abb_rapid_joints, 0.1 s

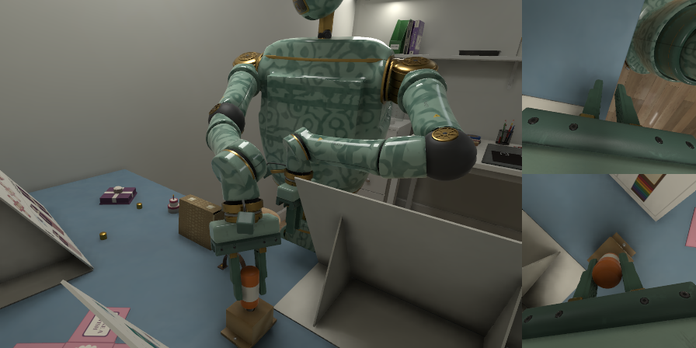R joints 72 -16 -60 37 74 -86 19, 594 109 89, 18 25 -95, 77 -63 -2, 31. L joints 77 25 -101 123 94 -101 37, 314 60 62, 1 -1 -100, -100 10 -1, 20. Torso joints 322. Base. Camera 954 332 454, -81 -47 -34, -52 85 4
T_ROB_R: MoveAbsJ [72.3,-15.6,-60.2,36.6,74.3,-85.5,19.4], vmax, fine, tool0;
T_ROB_R: g_MoveTo 30.9;
T_ROB_L: MoveAbsJ [77.4,24.6,-101.5,122.9,94.2,-100.8,37.1], vmax, fine, tool0;
T_ROB_L: g_MoveTo 20.2;
Set_torso [322.1];
Set_base [0.0,0.0,0.0];

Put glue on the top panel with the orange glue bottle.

T_ROB_R: MoveAbsJ [73.1,-17.0,-60.1,33.5,73.9,-84.3,17.9], vmax, fine, tool0;
T_ROB_R: g_MoveTo 25.1;
T_ROB_L: MoveAbsJ [77.4,24.6,-101.4,122.7,94.2,-100.7,36.9], vmax, fine, tool0;
Set_base [0.0,-0.1,0.0];
